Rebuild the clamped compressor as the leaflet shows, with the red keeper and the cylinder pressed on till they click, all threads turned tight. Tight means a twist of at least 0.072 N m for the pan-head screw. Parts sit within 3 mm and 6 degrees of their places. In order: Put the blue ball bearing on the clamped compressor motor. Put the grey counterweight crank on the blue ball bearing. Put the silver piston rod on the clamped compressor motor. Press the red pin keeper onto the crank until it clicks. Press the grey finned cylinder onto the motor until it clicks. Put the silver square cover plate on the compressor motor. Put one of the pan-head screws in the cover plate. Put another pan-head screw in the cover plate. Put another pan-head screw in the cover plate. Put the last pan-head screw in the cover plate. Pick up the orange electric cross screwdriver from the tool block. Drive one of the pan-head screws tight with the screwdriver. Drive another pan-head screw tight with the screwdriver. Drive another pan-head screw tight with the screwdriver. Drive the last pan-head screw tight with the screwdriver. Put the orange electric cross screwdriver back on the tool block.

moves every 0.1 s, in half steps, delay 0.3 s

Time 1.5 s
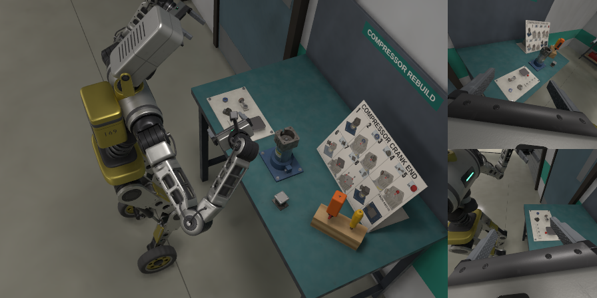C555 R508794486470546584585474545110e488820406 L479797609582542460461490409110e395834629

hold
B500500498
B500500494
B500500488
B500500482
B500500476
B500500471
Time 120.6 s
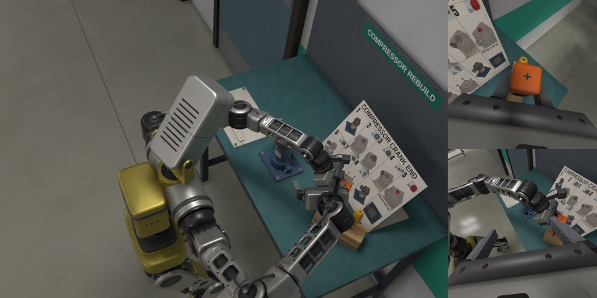C555 R575774416493559581600500509110e527757323 L612824436561571464449501414042e521797498

L467446586499466499500
L464450589500466500500
L462452591500466500500
L462456591500466500500
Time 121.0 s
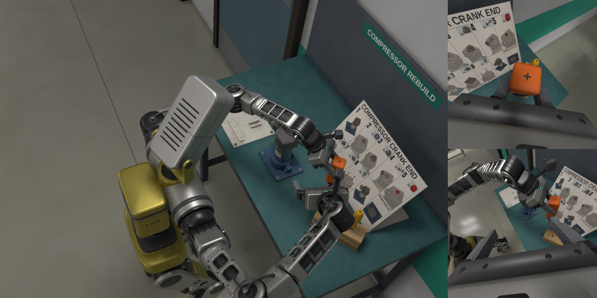C555 R574774416493559581600500509110e528757323 L605808453567570476466501406042e516789510

L463458593500464500500
L463458593500464500500
L461462595500466500500
L458466595499466499500
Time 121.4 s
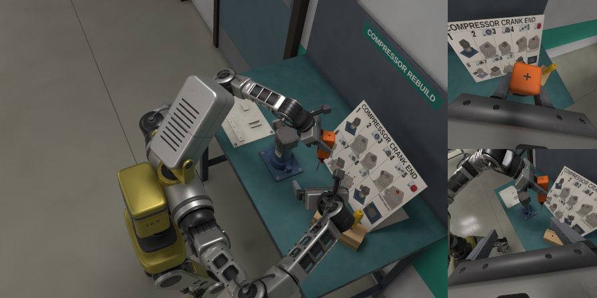C555 R574774416493559581600500509110e528757323 L597798472571570494491501400042e509782522

L460470594499468499500
L462478588500474500500
L471494566500484500500
L480508542
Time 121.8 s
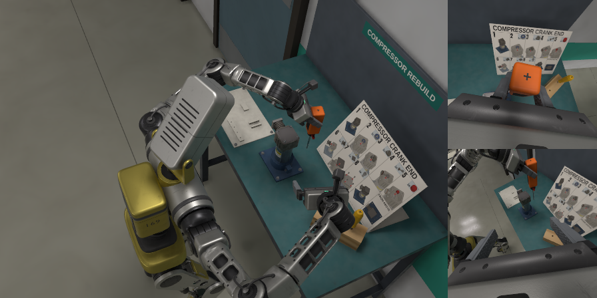C555 R574774416493559581600500509110e528757323 L588790493570570512517500401042e500778531

L489508520
hold
hold
hold
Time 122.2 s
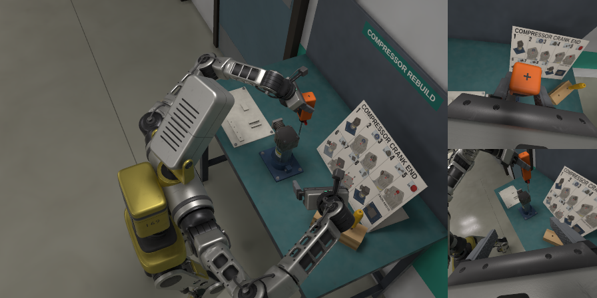C555 R574774416493559581600500509110e528757323 L582790506569570519527500404042e493778537

hold
L499506501
L499514501
L499516501
L500514500
